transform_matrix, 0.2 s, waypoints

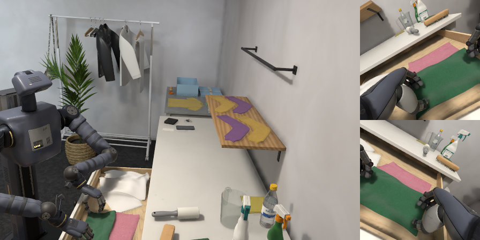R 581 -167 52, -4 21 -98, 86 51 8, 35, tips 15 22 124, 21 72 125, 4 72 125, -13 72 122, -27 74 109. L 482 0 51, 17 -13 -98, -86 -51 -8, 35, tips 15 -22 124, 21 -72 125, 4 -72 125, -12 -72 121, -27 -74 109. Base. Camera 1448 -910 1042, -45 82 -35, 86 50 6
right matrix: -0.510 0.860 -0.036 0.581 0.837 0.505 0.210 -0.167 0.198 0.077 -0.977 0.052; gripper: 0.035; thumb: 0.015 0.022 0.124; index: 0.021 0.072 0.125; middle: 0.004 0.072 0.125; ring: -0.013 0.072 0.122; little: -0.027 0.074 0.109
left matrix: 0.484 -0.859 0.169 0.482 -0.852 -0.506 -0.132 0.000 0.199 -0.080 -0.977 0.051; gripper: 0.035; thumb: 0.015 -0.022 0.124; index: 0.021 -0.072 0.125; middle: 0.004 -0.072 0.125; ring: -0.012 -0.072 0.121; little: -0.027 -0.074 0.109
base: 0.000 0.000 0.000

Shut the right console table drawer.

right matrix: -0.510 0.860 -0.035 0.582 0.837 0.505 0.211 -0.167 0.199 0.078 -0.977 0.060
left matrix: 0.484 -0.858 0.169 0.483 -0.852 -0.507 -0.132 0.001 0.199 -0.080 -0.977 0.059; middle: 0.004 -0.071 0.125
